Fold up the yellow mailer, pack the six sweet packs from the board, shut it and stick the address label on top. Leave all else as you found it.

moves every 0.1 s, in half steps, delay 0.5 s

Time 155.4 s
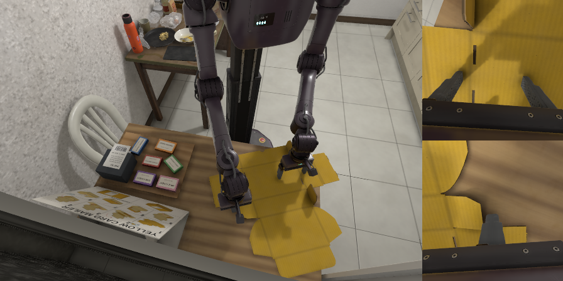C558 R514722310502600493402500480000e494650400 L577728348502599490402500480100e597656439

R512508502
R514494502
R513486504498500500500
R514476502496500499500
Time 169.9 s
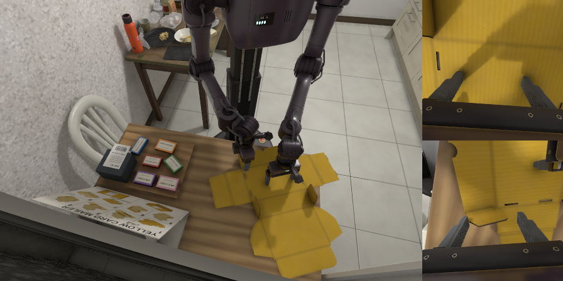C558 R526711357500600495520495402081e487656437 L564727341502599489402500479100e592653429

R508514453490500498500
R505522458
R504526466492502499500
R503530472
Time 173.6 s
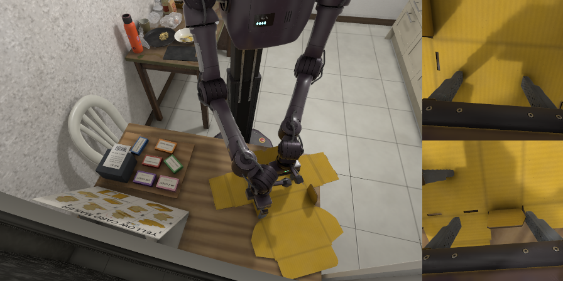C558 R535717317500600500522500403110e497647395 L564728341502599489402500479100e592653430

R486492556521500506500
R485498560523500506500
R485508560523500506500
R486514558521500506500
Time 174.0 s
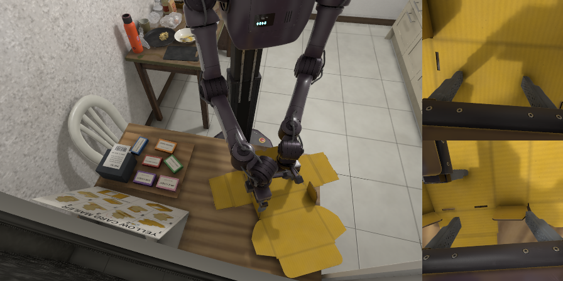C558 R534709323500600501522501403110e500651403 L564728341502599490402500479100e592653429

R487522552520500503500
R488528547516500503500e496508524
R490532543
R491532537508500501500
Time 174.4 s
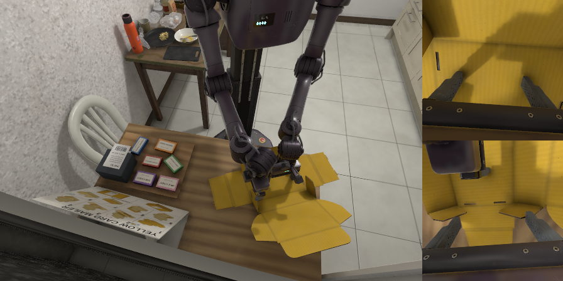C558 R531705333497599512522512403110e504652409 L564728341502599489402500479100e592653429

R495530519498500500500
R499524504490500498491
R502518490496500499500
R503512482508500501475
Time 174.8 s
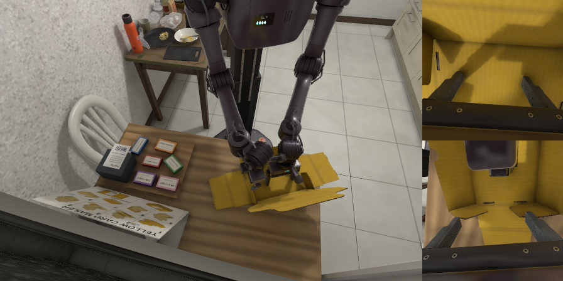C558 R529707343495598518522519404109e504654416 L564728341502599489402500479100e592653429

R504514478512500502500
R504520478514500502460
R503524480514500502467
R502526486508500501465
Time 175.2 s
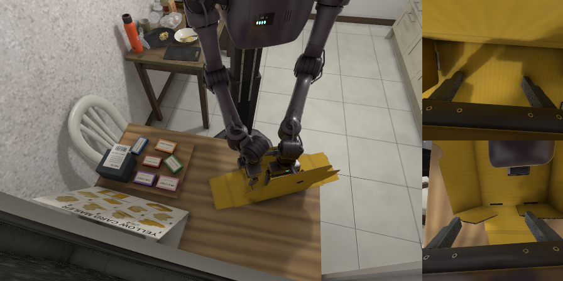C558 R528710346497599512522512403108e500655421 L564727341502599489402500479100e592653429

R502524490
R501524492498500500481
R504526491491500496500
R501524492485500495488
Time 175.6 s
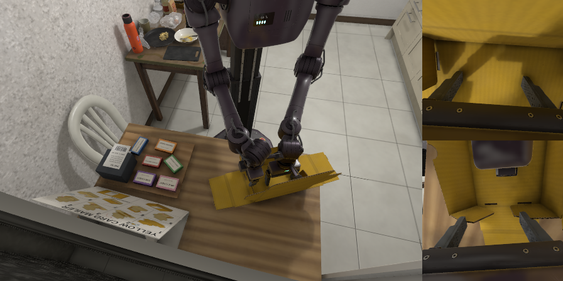C558 R529709342496599516522516404081e502654416 L564727341502599489402500479100e592653429

R501524494480500497500
R498524500482500497500
R498524500483500495500
R498526500483500495500
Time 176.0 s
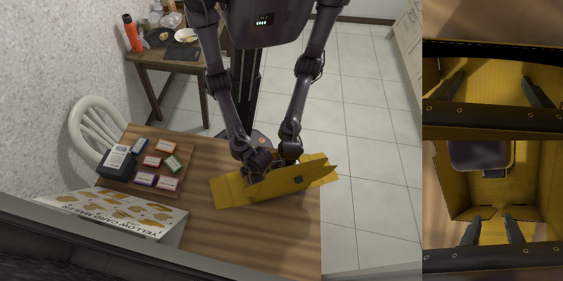C558 R530712339495598518522518404031e502653411 L564728341502599489402500479100e592653429

hold
R498526502498500500500
hold
hold
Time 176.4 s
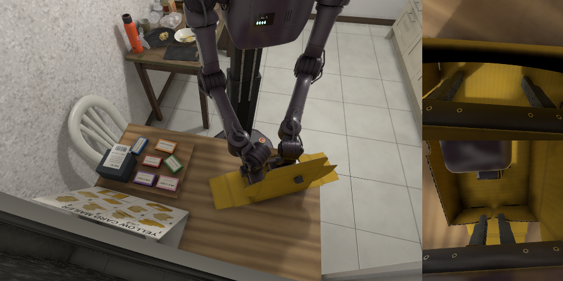C558 R530713337499600503522503403018e495655416 L564727341502599489402500479100e592653429

R498524502502500500505 L506482509498500498460
L510440510492500497460
L512408502488500498460
R497522504 L521408506490498498500
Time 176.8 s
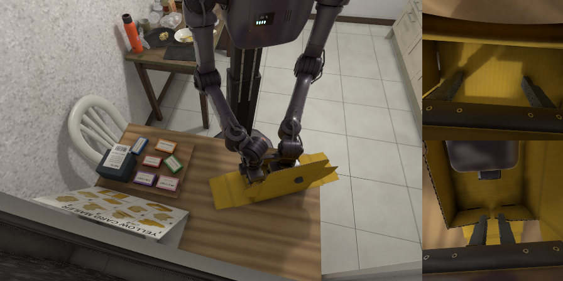C558 R530713337501600495522495403018e492655418 L564727341502599489402500479100e592653429

L549428513494498499460
L579450522498498500460
L600472530500500500460
L610488534502500500460
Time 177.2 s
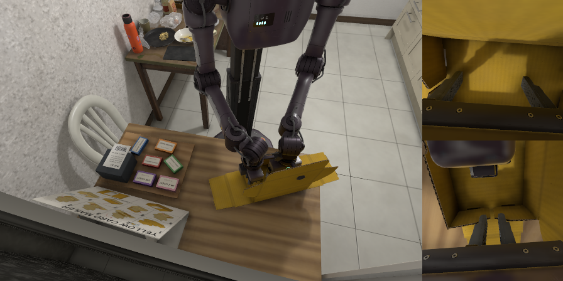C558 R530713337501600495522495403018e492656418 L565719342504599485402501479093e597655434

L612500534504500499460
L610510534504500499467
L599526528506500501500
L587542524508500501500
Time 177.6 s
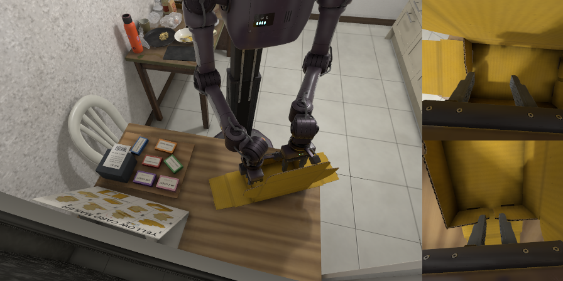C558 R531713337501600495522495403021e492656418 L578705346504598481402500478054e605656443

L576554520510500500500
L570562517510498500500
L569566512508498501500
L561562513508500501500
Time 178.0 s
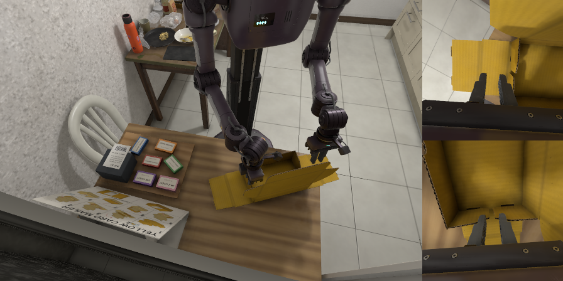C558 R531713337501600495522495403021e492656418 L603705353504598483402500478016e603656452

L537538509
hold
hold
hold
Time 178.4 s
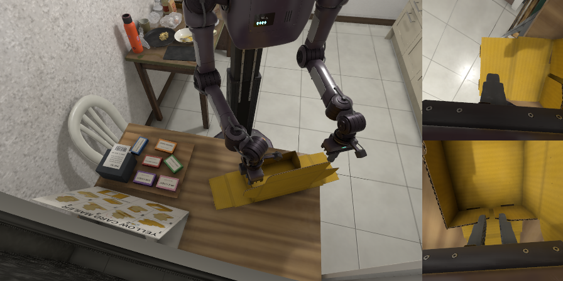C558 R531713337501600495522494403021e492656418 L618716357503599489402500478000e600657451

hold
hold
L498500498
hold
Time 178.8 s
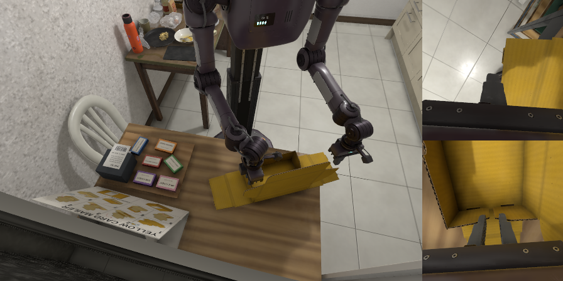C558 R531713337501600495522494403021e492656418 L626725359502600493402500478000e600656448

L498500498
hold
hold
hold
Le512500502
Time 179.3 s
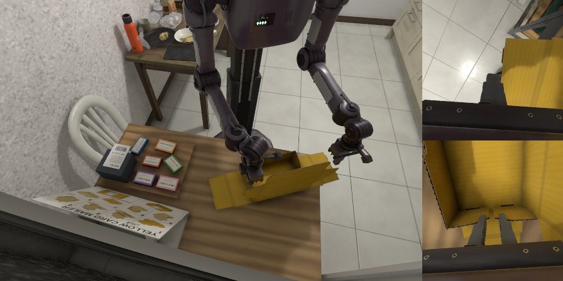C558 R531713337501600494522494403021e492656418 L626725359502600493402500478000e600656448

Le520500502
Le520500502
L498500500e521500498
Le521498496
Le521498494
Le524498492
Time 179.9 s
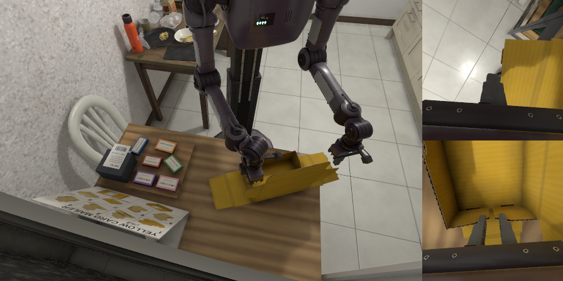C558 R531713337501600494522494403021e492656418 L626725359502600493402501478000e601656449

Le528496489
Le531494487
L498502500e531494487
L498514500502500500500e525494486
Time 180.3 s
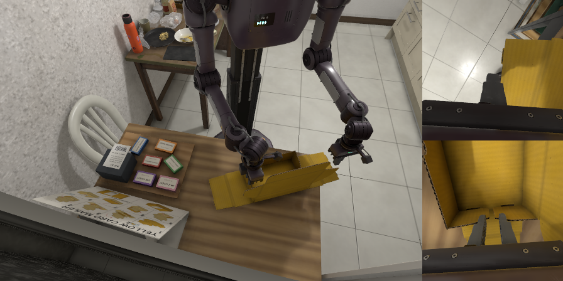C558 R531713337501600494522494403021e492655418 L626725359502600493402501478000e607656448

L496528499504500501500e517496487
L489522496504500503500e506498489
L484508497
L484494497
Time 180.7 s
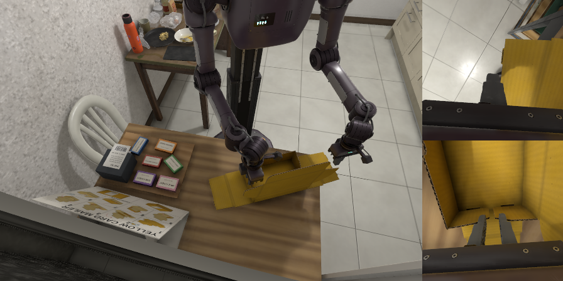C558 R531713337501600494522494403021e492655418 L626725359502600493402501478000e613655447

L488486498
L486476498498500500500
L484466497496500499500
L480458496494502499500
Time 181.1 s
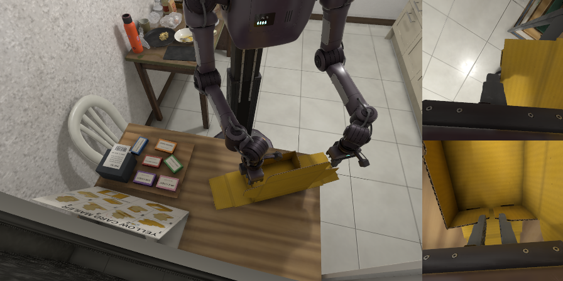C558 R531713337501600495522495403021e492655418 L625729358501600495402500478000e616654444

L477456494490502500500
L471462493489502506500
R495524503504500501500 L467470492487502514500
L461486491486504524500
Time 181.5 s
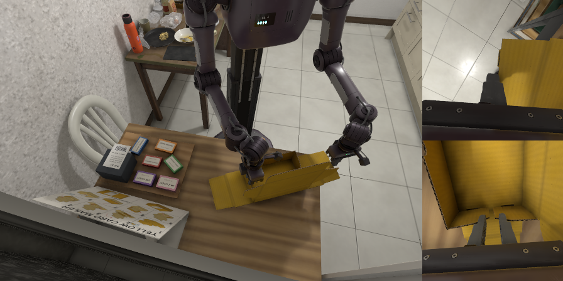C558 R531713337501600494522494403021e492655418 L624724358502600494403501477000e614655445

L459502491483506529500
L459516491482508531500
L461524493484508532500
L463520491485506528500
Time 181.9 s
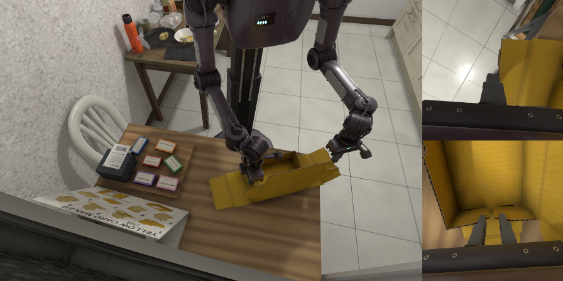C558 R531713337501600495522495403021e492655418 L619716357498599486403495478000e608656448

L465512492486506522500
L461498491490504512500
L457486492493502505514
L467476492494502499500
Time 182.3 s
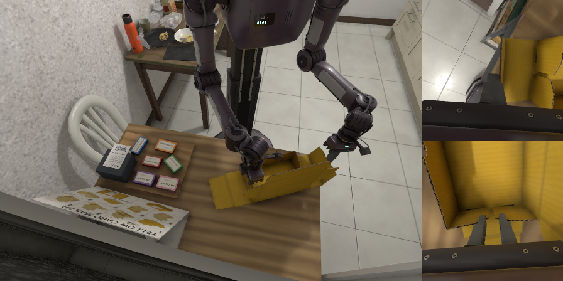C558 R531713337501600495522495403021e492655418 L613717356478595475405474484000e600656447

L473474493492502497534
L477480494491500496500
L477484492491500496535
L473488491494500497500
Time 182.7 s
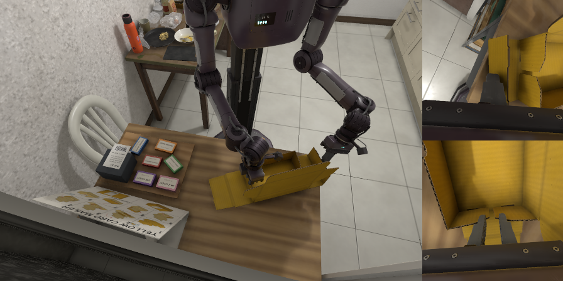C558 R531713337501600495522495403021e492655418 L606717354466588468409461489000e596656445

L470492489496500499500
L462494487496500499500
L458496484
L470500489
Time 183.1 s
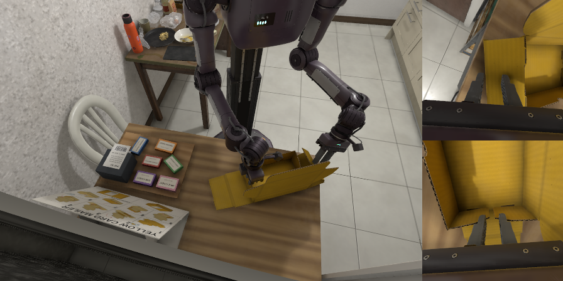C558 R531713337501600495523495403021e492655418 L601712353467587463408462492036e592656449

hold
hold
hold
L483504491500498498500
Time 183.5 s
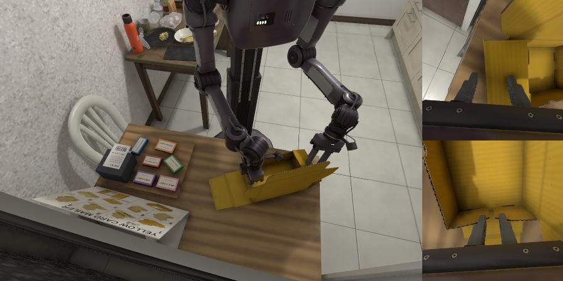C558 R531713337501600495523495403021e492655418 L594710350468586460408462493049e591656452

L466506486503498494500
L462506485504496489500
L466508488503494482500
L473512491507490475500
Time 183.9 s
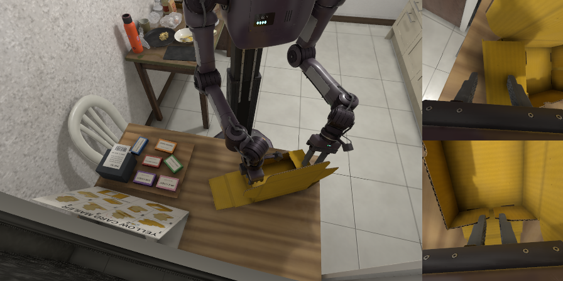C558 R531713337501600495523495403021e492655418 L592710350468586460408462494050e591656453

L480518497511488470500
L488524498513488470500
L496528499515490472500
L508528501512492478500
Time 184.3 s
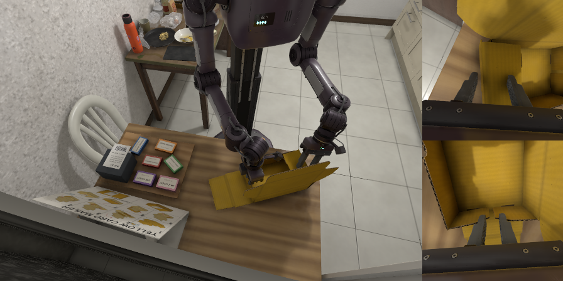C558 R531713337501600495522495403021e492655418 L585711347476589461405470490050e596656455

L514528502509494485500
L508518501505498493500
hold
hold
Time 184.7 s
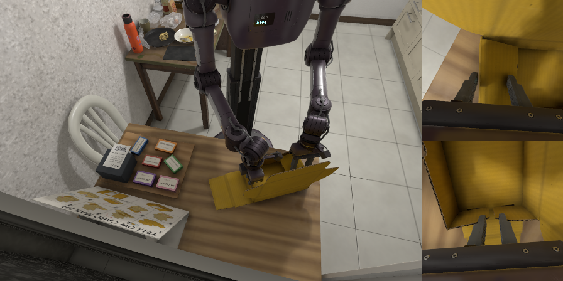C558 R531713337501600495522495403021e492655418 L582715347496595468402490481050e608656451

L500500500500500498481
hold
hold
L500502498500500500500
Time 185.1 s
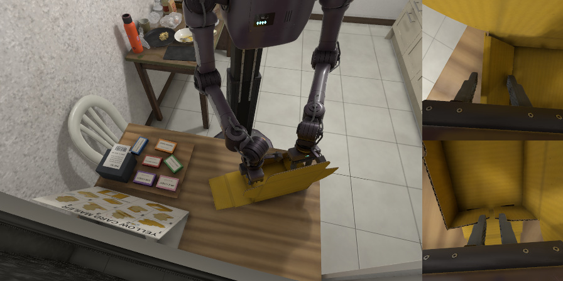C558 R531713337501600495522495403021e492655418 L584720347506596473402500478050e613655445

L500500498
hold
L500502498
L500512498502500500500
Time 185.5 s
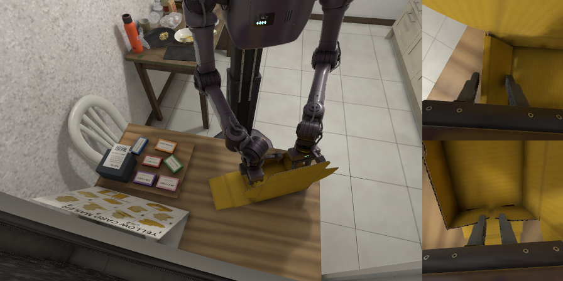C558 R531713337501600495522495403021e492655418 L584720347507596473403501478032e613655445

L500524500504500501500
L502532500504500501500
L504530501504500501469
L506518501
L510510502
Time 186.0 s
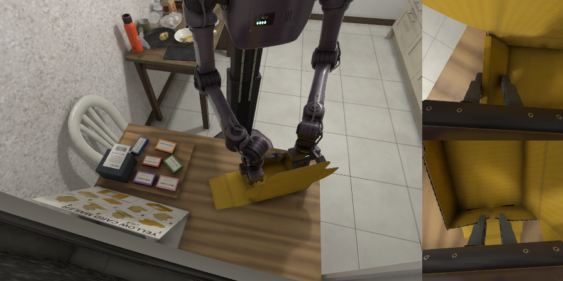C558 R531713337501600495522495403021e492655418 L584720347506596473402500478031e613655444

L514508502
L518508503
L508510503
L506508503501502496500
